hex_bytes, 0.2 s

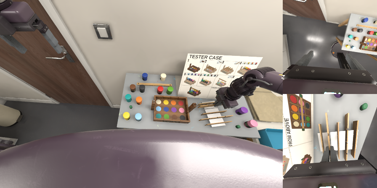R 463 642 265, 0 100 0, 12 0 -99, 3. L -333 253 301, 0 100 0, 100 0 0, 110. Base. Head 0 62. Camera 726, 0 88 47, 100 0 0

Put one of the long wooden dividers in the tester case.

6626B97388107DD872FF67F98027FD800800800000800800800800800
